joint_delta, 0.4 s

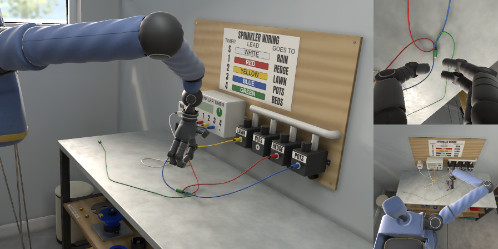R joints 112 58 -126 111 -68 8 -67, 669 -408 1003, -4 7 -100, -88 -47 0, 24, tips 0 -24 159, 15 23 160, -15 22 160. Torso joints 806. Base. Camera -160 -1661 1583, 53 80 -27, 84 -54 6

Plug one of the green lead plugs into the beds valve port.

R478502502496515483497501t500500500i500500500m500500500 B500500500
